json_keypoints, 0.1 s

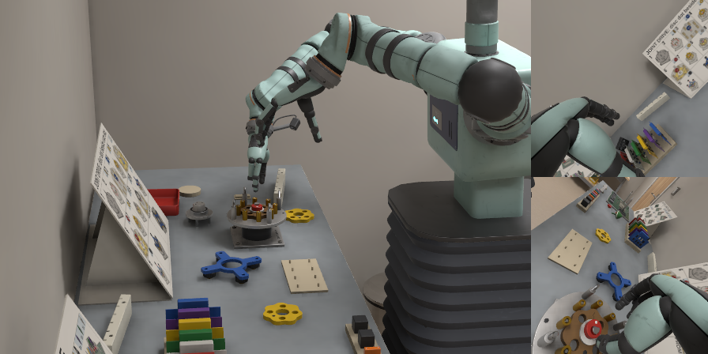R 439 -254 139, -1 0 -100, 38 93 -1, 25, tips 13 13 104, 13 65 105, 5 37 62. L 437 240 404, 0 0 -100, -100 0 0, 81, tips 13 10 103, 18 -89 104, 3 -90 105. Base. Camera 643 1691 859, -11 -93 -34, -99 11 0
{"right": {"points": [439.6, -253.3, 259.4, 430.5, -274.5, 139.5, 447.5, -233.0, 139.3], "thumb": [12.9, 13.3, 104.2], "index": [13.1, 65.1, 104.9], "middle": [5.4, 36.6, 62.5]}, "left": {"points": [437.0, 239.9, 524.2, 386.9, 239.7, 404.1, 487.5, 239.9, 404.3], "thumb": [12.7, 10.3, 103.3], "index": [17.8, -89.0, 104.3], "middle": [3.4, -89.5, 105.2]}, "base": [0.0, 0.0, 0.000]}

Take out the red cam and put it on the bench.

{"right": {"points": [442.4, -249.7, 255.2, 433.9, -270.8, 135.2, 451.0, -229.2, 135.1], "thumb": [12.9, 13.6, 104.1], "index": [13.1, 65.2, 104.9], "middle": [4.6, 36.6, 62.0]}, "left": {"points": [436.3, 239.5, 524.5, 386.3, 239.4, 404.3, 486.9, 239.5, 404.6]}, "base": [0.0, 0.1, 0.000]}
